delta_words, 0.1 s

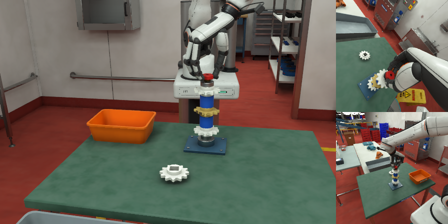R 122 256 1037, 0 100 2, -97 0 -24, 30, tips 22 40 177, 34 92 178, 8 91 178, -14 60 80, -31 59 72. Base. Camera 517, -1 35 94, 100 2 0

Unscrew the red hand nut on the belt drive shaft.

R up 2 tipnear 1 ccw 23 close 15t500532490i498486496m500484494r500502499l501499500 B500500500
